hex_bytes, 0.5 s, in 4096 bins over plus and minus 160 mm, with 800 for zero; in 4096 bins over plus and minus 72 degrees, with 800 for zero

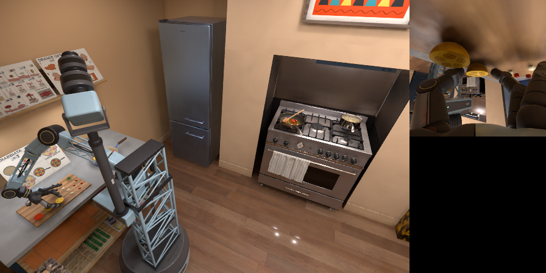R -1066 1244 974, 60 74 29, -40 -4 92, 59, tips 0 -43 176, 30 124 158, 0 40 178, -30 124 157. Base. Camera 1288, 0 57 82, 100 0 0

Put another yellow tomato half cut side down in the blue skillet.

800800800800800800CC98008B3800800800800800772800800800800800800800
